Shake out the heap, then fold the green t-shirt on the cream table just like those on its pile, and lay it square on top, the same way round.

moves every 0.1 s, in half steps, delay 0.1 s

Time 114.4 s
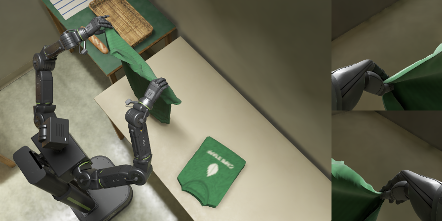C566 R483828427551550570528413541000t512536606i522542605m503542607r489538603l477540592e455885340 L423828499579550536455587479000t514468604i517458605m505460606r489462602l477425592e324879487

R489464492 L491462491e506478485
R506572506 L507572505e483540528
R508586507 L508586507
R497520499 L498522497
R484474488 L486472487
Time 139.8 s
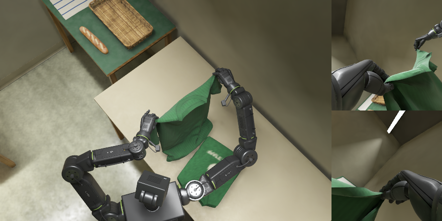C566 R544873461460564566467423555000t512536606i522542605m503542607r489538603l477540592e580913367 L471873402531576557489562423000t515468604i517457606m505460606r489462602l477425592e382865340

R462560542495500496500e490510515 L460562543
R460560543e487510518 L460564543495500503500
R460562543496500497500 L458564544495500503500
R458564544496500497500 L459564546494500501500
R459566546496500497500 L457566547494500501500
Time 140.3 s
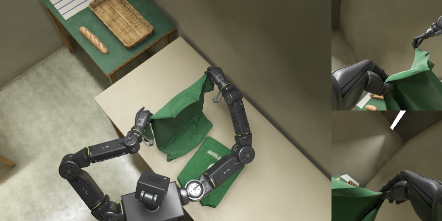C566 R536887471462567564466425557000t512536606i522542605m503542607r489538603l477540592e578916371 L463888413530579554488559420000t515468604i517457606m505460606r489462602l477425592e375874345

R457564547496500497500 L459564546e475540516
R458562544496500497500 L458564544494502501500e478538514
R458562544496500497500 L460562543e480538513
R459560541496500497500 L460560543495502503500
R462558542495500496500 L462558542495500503500
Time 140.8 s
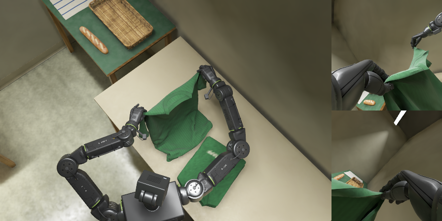C566 R527902482463569562464428559000t512536606i522542605m503542607r489538603l477540592e572919377 L454902423530581550486555418000t515468604i517457606m505460606r489462602l477425592e370883348

R462554539 L463556541494500501500
R466552537496500497500 L466554537
R468546534496500497500 L467548535496500500500
R471544530496502497500 L469544531497500502500
R473538526496502497500 L472538527495500503500
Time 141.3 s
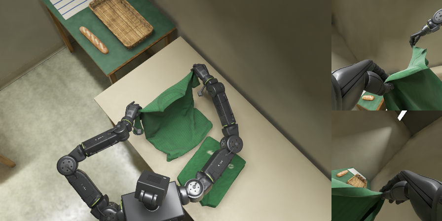C566 R520914491464572559463431562000t512536606i522542605m503542607r489538603l477540592e565923384 L447914432529584547486552416000t515468604i517457606m505460606r489462602l477425592e367890350

R474534524496500497500 L477534524495502503500e499512507
R478526519496500497500 L479528521494502501500e501508506
R484522516496500497500 L484522516e503506505
R487514510495500496500 L487514510496500500500
R490508506 L491510505496500500500
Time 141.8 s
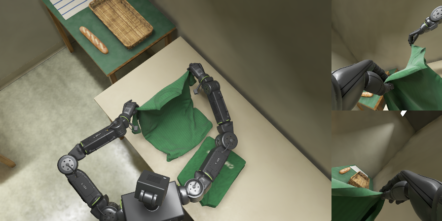C566 R516921496465575556461434564000t512536606i522542605m503542607r489538603l477540592e559924388 L443921437528586543484548414000t515468604i517457606m505460606r489462602l477425592e367892351

hold
L497500499498500501500
hold
hold
hold
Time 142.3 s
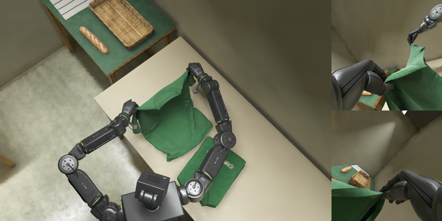C566 R515921497466576556461435565000t512536606i522542605m503542607r489538603l477540592e558924389 L442921438528587541484547413000t515468604i517457606m505460606r489462602l477425592e367892351

hold
hold
R495498498
hold
hold
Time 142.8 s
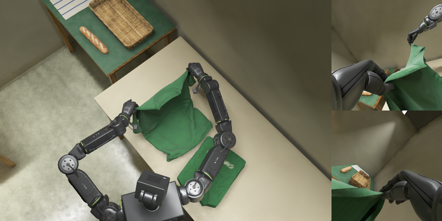C566 R515921497466576556461435565000t512536606i522542605m503542607r489538603l477540592e558924389 L442921438528587541484547413000t515468604i517457606m505460606r489462602l477425592e367892351

hold
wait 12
L500498496
R499498494 L501498493 B501500500
R502498492 L502498492 B502501500
R504498491 L502500492 B503501500
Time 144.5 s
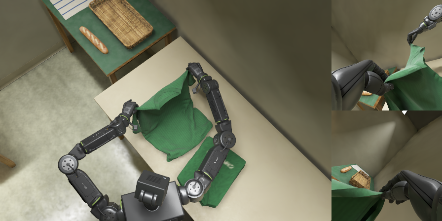C566 R515921497466576556461435565000t512536606i522542605m503542607r489538603l477540592e558924389 L443921438528587541484547413000t515468604i517457606m505460606r489462602l477425592e367892352

R503498489 L502500492 B504501500
R505498488 L505498488 B505502500
R507498484 L508498486 B506503500
R507496484 L509498483 B506503500
R508496482 L508498482 B507503500
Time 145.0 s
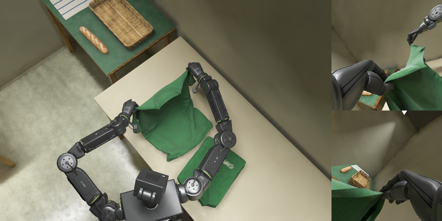C566 R515922497466576556461435565000t512536606i522542605m503542607r489538603l477540592e559924390 L442922438528587541484547413000t515468604i517457606m505460606r489462602l477425592e365892354

R512496480 L510498481 B507503500
R513498479 L512498480 B508503500
R512498477 L513500479 B509504500
R514498476 L514500476 B510504500
R514498476e521494484 L514500476 B510505500
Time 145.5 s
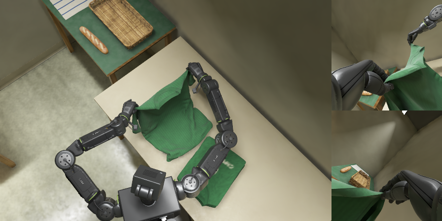C566 R515922497466576556461435565000t512536606i522542605m503542607r489538603l477540592e560925390 L442922438528587541484547413000t515468604i517457606m505460606r489462602l477425592e362892358

R516498475 L516498475 B511505500
R517496472 L518498471 B512505500
R518498471 L518498471 B512505500
R520498470 L520498470 B513505500
R519496469 L519498469e507490501 B513506500
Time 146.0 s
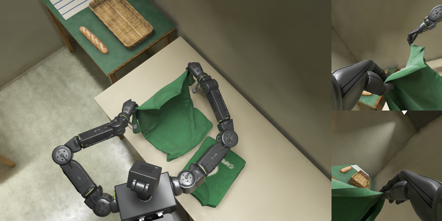C566 R515922498466576556461434565000t512536606i522542605m503542607r489538603l477540592e562924391 L442921438528587541484547413000t515468604i517457606m505460606r489462602l477425592e359891364

R519496469 L521498468 B513506500
R520496466 L521500468 B514506500
R522498465 L523500467 B515506500
R523500467 L524500468 B515506500
R523498467 L523498467 B515506500
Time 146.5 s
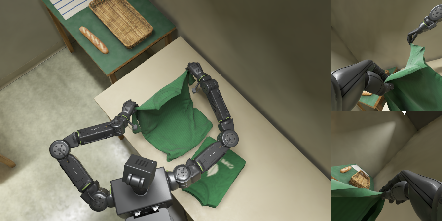C566 R514922498466576556461434565000t512536606i522542605m503542607r489538603l477540592e562924391 L442922439528587541484547413000t515468604i517457606m505460606r489462602l477425592e355889371

R522496465 L523498464 B515507500
R523496464 L523498464 B515507500
R523496464 L523498464e516488505 B515507500
R523498464 L523498464e516486505 B516507500
R524498466 L525498463e518486504 B516507500
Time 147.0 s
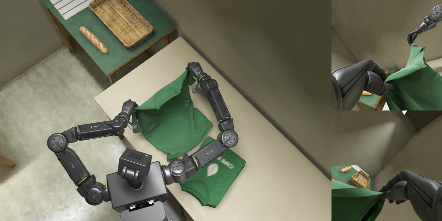C566 R514921497466575556461434565000t512536606i522542605m503542607r489538603l477540592e562922390 L442921438528587541484547413000t515468604i517457606m505460606r489462602l477425592e352887380

R524498466 L523500464 B516507500
R523498464 L523500464 B516507500
R524498461 L523498464 B516506500
R525496463 L525498463 B515506500
R526498465 L526498465 B515507500
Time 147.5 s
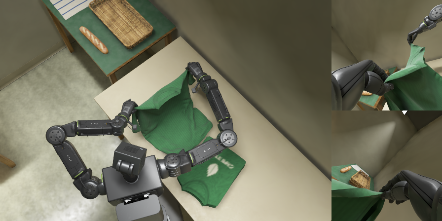C566 R514922498466576556461434565000t512536606i522542605m503542607r489538603l477540592e560920389 L442922439528587541484547413000t515468604i517457606m505460606r489462602l477425592e351885388

R523498464 L525498463 B516507500
R520498466 L522498465 B516506500
R521498468 L521500468e524486507 B515506500
R523498467 L524500468e526484506 B514507500
R523496464 L523498467 B514507500
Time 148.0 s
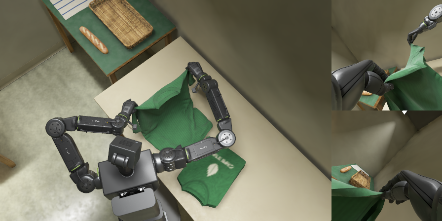C566 R514922498466576556461435565000t512536606i522542605m503542607r489538603l477540592e558917388 L442922439528587541484546413000t515468604i517457606m505460606r489462602l477425592e350882397

R522496465 L522498465 B514506500
R519498469 L521498468 B513505500
R519498473 L520500470 B513505500
R521498472 L520498470 B512505500
R518496471 L517498472 B512505500
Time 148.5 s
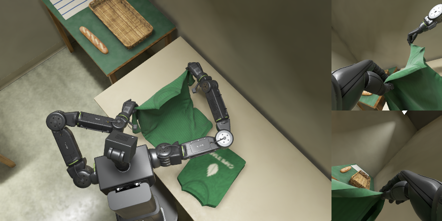C566 R514922498466576556461434565000t512536606i522542605m503542607r489538603l477540592e555914387 L442922439528587541484546413000t515468604i517457606m505460606r489462602l477425592e351880405

R516498471 L517498472 B511505500
R515498473 L515500473 B511505500
R514498476 L516500475e523488501 B510505500
R515498478 L515498478 B509504500
R513498479 L513498479 B509504500
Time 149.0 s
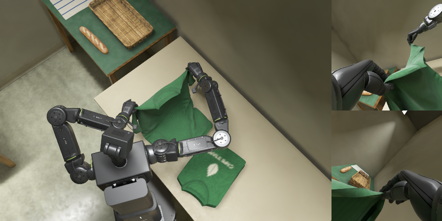C566 R514922497466576556461435565000t512536606i522542605m503542607r489538603l477540592e552913386 L442922438528587541484547413000t515468604i517457606m505460606r489462602l477425592e352878410

R513496479 L513498479 B508503500
R511496482 L510498481 B507503500
R509498483 L509498483 B507503500
R509498483 L507498484 B506503500
R506498485 L507500487 B505502500
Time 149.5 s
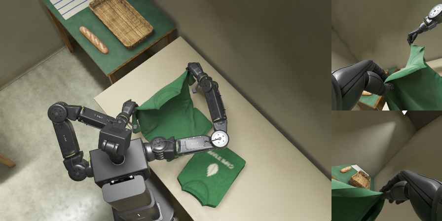C566 R514922497466576556461435565000t512536606i522542605m503542607r489538603l477540592e550913386 L442921438528587541484547413000t515468604i517457606m505460606r489462602l477425592e353877414

R505496488 L507498487 B504502500
R506498490 L505498488 B503501500
R502498492 L502498492 B503501500
R502498492 L501500493
L500500496
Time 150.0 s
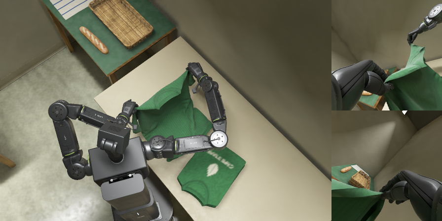C566 R515922497466576556461435565000t512536606i522542605m503542607r489538603l477540592e549913386 L442921438528587541484547413000t515468604i517457606m505460606r489462602l477425592e354876415

hold
hold
hold
hold
hold
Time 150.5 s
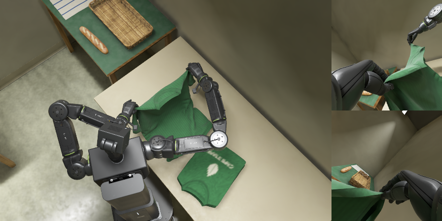C566 R515922497466576556461435565000t512536606i522542605m503542607r489538603l477540592e549913386 L442922438528587541484547413000t515468604i517457606m505460606r489462602l477425592e354876415

hold
hold
hold
hold
hold
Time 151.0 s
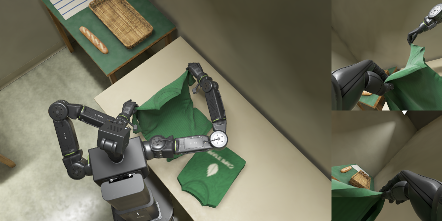C566 R515922497466576556461435565000t512536606i522542605m503542607r489538603l477540592e549913386 L442922438528587541484547413000t515468604i517457606m505460606r489462602l477425592e354876415

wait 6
R496502500499502498500 L494504501498500501500e498496497
R491508505496502497500 L491508505497500502500e498490492
R486516512496502497500 L486518512495498503500e493490492
R480526518495502496500 L481526520493498504500e486510503
R473536526494504497500 L474536528493498504500
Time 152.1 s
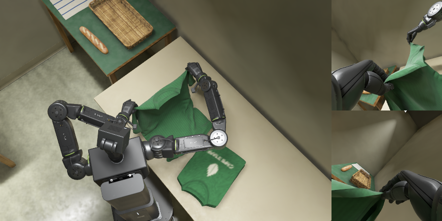C566 R513924499468577555461437567000t512536606i522542605m503542607r489538603l477540592e548912388 L440925440526588539484544412000t515468604i517457606m505460606r489462602l477425592e353875415

R468544534494504497500 L468546534493500504500
R464552538 L464554538495500503500
R462558542496502497500 L462560542494498501500
R461564545495504496500 L461564545494498501500
R458566548495504496500 L458566548493498504500e467542511
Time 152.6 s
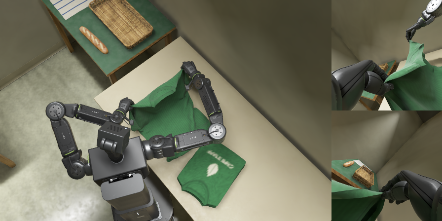C566 R506937508471580552461441570000t512536606i522542605m503542607r489538603l477540592e547915398 L433937449524591534484539409000t515468604i517457606m505460606r489462602l477425592e346885418

R457568549495504496500 L457568549493500504500e468542509
R457568549495504496500 L455568550495500503500e469542506
R456566548495504496500 L456568548495500503500
R457564547495504496500 L456566548495498503500
R461560545496504497500 L459562546493498504500
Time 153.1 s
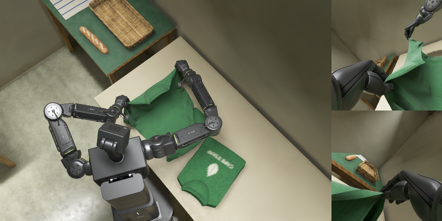C566 R497952520474583549461445574000t512536606i522542605m503542607r489538603l477540592e542924412 L424953461521593530483533407000t515467604i517457606m505460606r489462602l477425592e338895420

R462556542496504497500 L462558542495498503500
R463554541496502497500 L463554541495500503500e485532502
R464552538495502496500 L462554539494500501500e487528501
R463554541495500496500 L462554542494500501500
R462556542496500497500 L462556542494500501500
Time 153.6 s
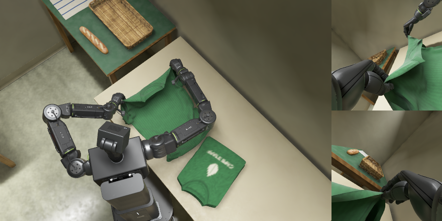C566 R489965530477586546461448576000t512536606i522542605m503542607r489538603l477540592e535932423 L416966471520595525482528406000t515467604i517457606m505460606r489462602l477425592e334902420

R461560545496500497500 L461558545494500501500
R459560546496502497500 L459560546494500501500
R459558546496502497500 L459560546494502501500
R459558546496500497500 L459558546494502501500e500526504
R462556542496500497500 L460556543495500503500
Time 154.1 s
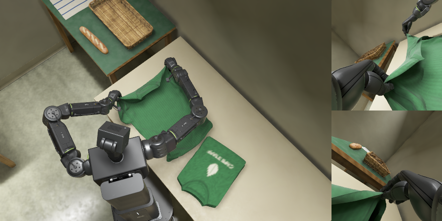C566 R480979540478588543460452578000t512536606i522542605m503542607r489538603l477540592e524941434 L407979481519596519481523404000t515467604i517457606m505460606r489462602l477425592e332910420

R463554541496500497500 L463552541495500503500
R467548539497502495500 L466548537494500501500
R469542535497502495500 L468544534494500501500
R473536529 L473538529494500501500
R478530522496500497500 L479530523494502501500
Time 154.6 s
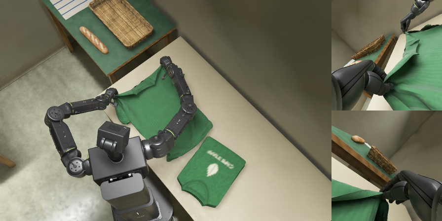C566 R473990549480589540459455580000t512536606i522542605m503543607r489538603l477540592e509948443 L400990490517597514481517403000t515467604i517457606m505460606r489462602l477425592e334915422

R484522516496500497500 L485522518494502501500
R489512509496500497500 L488512511
R492504502 L493506504497500502500
hold
L499498498
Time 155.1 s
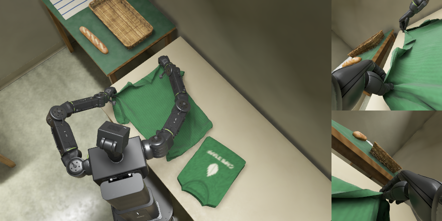C566 R471994552481591538459458581000t512536606i522542605m503543607r489538603l477540592e503949445 L398994493517598510479514403000t515467604i517457606m505460606r489462602l477425592e336915423

hold
R498498497
hold
hold
R498496497
hold
L499500498
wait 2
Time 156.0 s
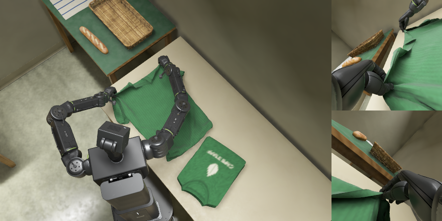C566 R471994552481591538459457581000t512536606i522542605m503543607r489538603l477540592e502949445 L398994493516598510480514403000t515467604i517457606m505460606r489462602l477425592e337915423

L499498498
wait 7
R500496496 L500498496 B501500500
R502496492 L501498493 B502501500
R503498489 L504500491 B504501500
R505498484 L506500485e504502503 B506502500
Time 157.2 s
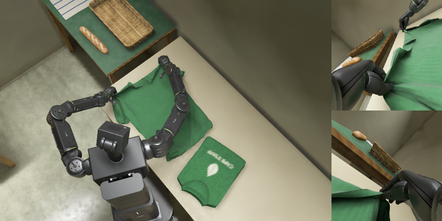C566 R471994552481590538459457580000t512536605i522542605m503542607r489538603l477540592e503949446 L398994493516598510480514403000t515467604i517457606m505460606r489462602l477425592e336915424

R508498482 L509500483e503496501 B507502500
R509498479 L510498481 B508502500
R510496476 L511498478 B509503500
R513496474 L513498474 B511503500
R514496472e532490484 L512500473 B512503500
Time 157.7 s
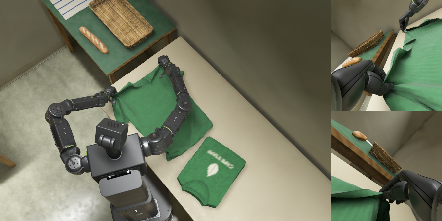C566 R471994552481590538459457580000t512536605i522542605m503542607r489538603l477540592e506948447 L398994494516598510480514403000t515467604i517457606m505460606r489462602l477425592e333915428

R515498469 L516500471 B513504500
R518498467 L516500468 B514504500
R516496463 L517498465 B514504500
R518496462 L519498464 B515504500
R518496462 L519498464 B515505500
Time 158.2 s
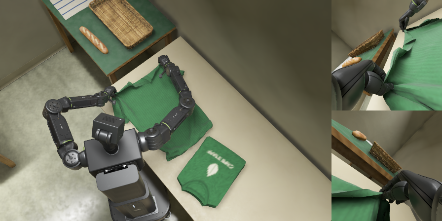C566 R471994553481590538459457581000t512536605i522542605m503542607r489538603l477540592e511946449 L398994494516598511480514403000t515467604i517457606m505460606r489462602l477425592e328916434

R518498462 L519500464 B515505500
R518498462 L519500464e506504503 B516504500
R517496461 L521498463 B516504500
R519498464 L521498463 B516505500
R518498462 L521498463 B515505500
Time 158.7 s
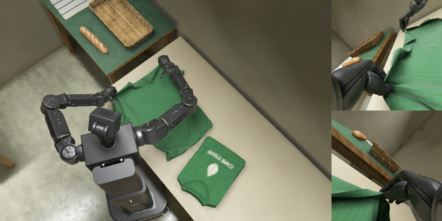C566 R471994553481590538459457581000t512536605i522542605m503542607r489538603l477540592e514943451 L398994494516598510480514403000t515467604i517457606m505460606r489462602l477425592e323917442

R516496463 L516498463 B515504501
R516496463 L517500465 B514504501
R515498466 L516500468 B513504500
R514498467 L516500471 B512503500
R511496471 L515498473e509498504 B512503500
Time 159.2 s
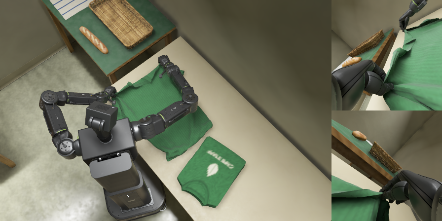C566 R471994553481590538459457580000t512536605i522542605m503542607r489538603l477540592e516940452 L397994494516598510480514403000t515467604i517457606m505460606r489462602l477425592e320919449

R512498473 L513498474e509500504 B510503500
R510498476 L511498478e509500504 B509503500
R508496477 L509498479e505502502 B508502500
R505496481e508490493 L508498482e506502503 B507502500
R504498486 L507500487e506500503 B505502500
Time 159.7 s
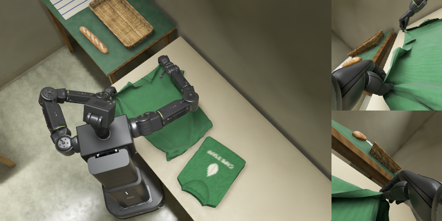C566 R471994552481590538459457580000t512536605i522542605m503542607r489538603l477540592e516938453 L397994494516598510480514403000t515467604i517457606m505460606r489462602l477425592e319919454

R500498488 L506498490e505502502
R500496491 Le503504501 B501500500
hold
hold
hold
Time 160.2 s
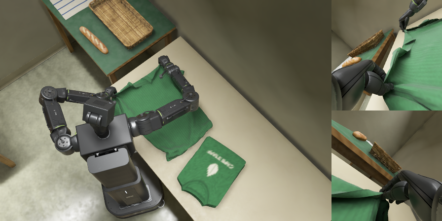C566 R471994552481591538459457580000t512536605i522542605m503542607r489538603l477540592e517937453 L398994493516598510480514403000t515467604i517457606m505460606r489462602l477425592e319920455

R496498497
hold
L498498497
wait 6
R496496500493498495500 L498500501495496503500
R492496502486498492500 L496500505489494504500
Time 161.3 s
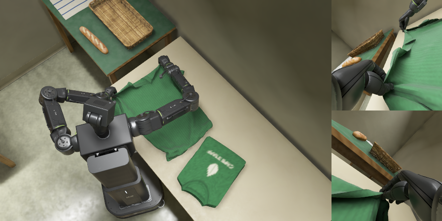C566 R471994552481591538458458581000t512536605i522542605m503542607r489538603l477540592e516937453 L398994493516598510480513403000t515467604i517457606m505460606r489462602l477425592e319919455

R488498507480496488500 L493502508485492506500
R485500511479496487500 L490502510483490507500
R483502514477496488500 L486504512483490507500
R482502517479496487500 L485504515483490507500e512492505
R482504517479496487500 L486504517482492505500e509502504
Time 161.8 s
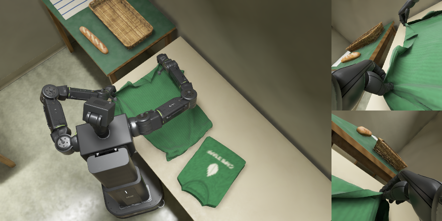C566 R469995554488597523453474585000t512536605i522542605m503543607r489538603l477540592e512938459 L396995495511599499486501401000t515467604i517457606m505460606r489462602l477425592e322916456

R482504517479496487500 L486506517482492505500e509508504
R483504514478496489500 L485506515483490507500e512506505
R484504513480496488500 L488506511483490507500e515502506
R488506511482496487500 L490506510483492507500e517500506
R489508509482496487500 L491508509485492506500e517498506
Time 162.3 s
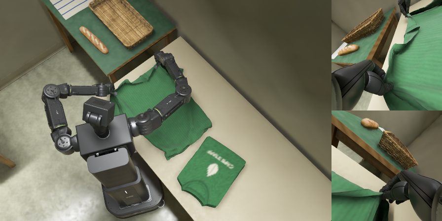C566 R466996557496600506449493586000t512536605i522542605m503543607r489538603l477540592e504940467 L393996499507599486494487401000t515467604i517457606m505460606r489462602l477425592e324917457

R491510508482496487500 L493510508484492504500
R491510508484496488500 L493510508486492503500
R491512508484498488500 L492512507484492504500
R491510508484498488500 L494512506484494504500
R491510505484498488500 L494512506484494504500
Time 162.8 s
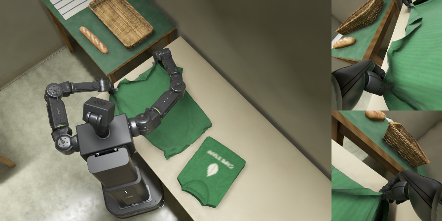C566 R464999559505600492447509584000t512536605i522542605m503543607r489538603l477540592e495940474 L392999501504597475500475403000t515467604i517457606m505460606r489462602l477425592e328918459

R493508504484496488500 L496510505486494503500
R493508504484496488500 L495506503487492505500
R494504501484496488500 L497504502487492505500
R496500500489498492500 L498502501490494503500
L499500498
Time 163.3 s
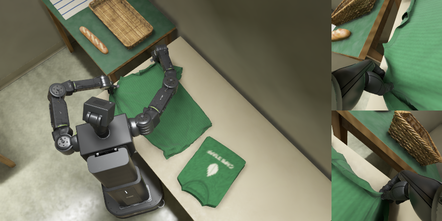C566 R463999561513597480446524581000t512536605i522542605m503543607r489538603l477540592e485939480 L391999502503593464506464407000t515467604i517457606m505460606r489462602l477425592e331920460

hold
hold
hold
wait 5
R498496497 L499496498
R498494497t503521492i495489495m500492495r500501500 L499494498t500485494i500510496m499505497r500498500l500504501
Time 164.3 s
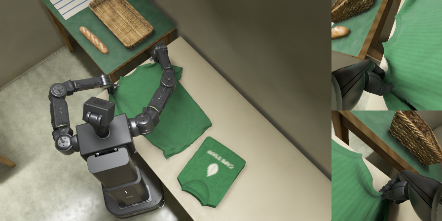C566 R463999561514597479446526580000t512536605i522542605m503543607r489538603l477540592e484939480 L391999502503593463507463407000t515467604i517457606m505460606r489462602l477425592e331920460

R496488497t501509497i496495498m500498497r500506500l500504500 L498490501t499495498i500501499m499497499r499491501l500511502
R494484501t501493499i497506500m501508498r499513500l499511500 L496486505t498509500i500488500m499486499r499484501l501510500
R493476504t501485499i497515500m501516500r499519500l500516500 L496478509t498518500i500481500m500477500r500479501l500503499
R491470508t502476498i498522499m501518499r500520500l500520500 L493472513t498524500i499478499m500476500r500482500l500497498
R491464508t501479498i498522498m500516499r501512500l500515500 L494466515t499514500i500486499m500486500r500487499l501497499
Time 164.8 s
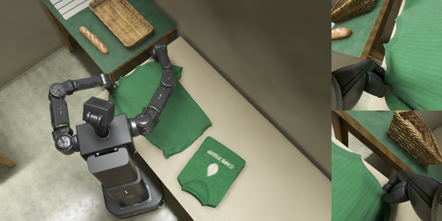C566 R462998562514597479446526580013t512527605i519551606m503554606r489553603l477553592e483938481 L390998503503593463507463407022t513478604i518443606m504444605r489444603l477436593e331919460

R491460508t500489499i499512499r501510500l500511500 L495464516t500505500i500495500r500492499l500498499e505484502
R491462508t500497500i500503500m500504500l500506500 L495464516e504480500
R491464508t500501501i500499501 L494466515
R490468506 L493470513l500499500
R493472504 L496474509
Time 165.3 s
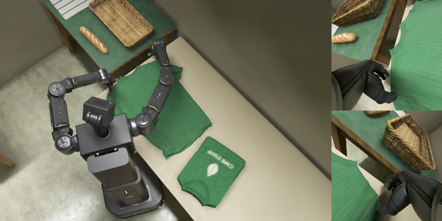C566 R461991564514597479446526580041t513513604i518566605m503566605r490566603l477567592e480934483 L390991507503593463507463407041t513487604i518434606m504434605r489434602l476433592e331915459

R494480501
L498490501
R498496497
hold
hold
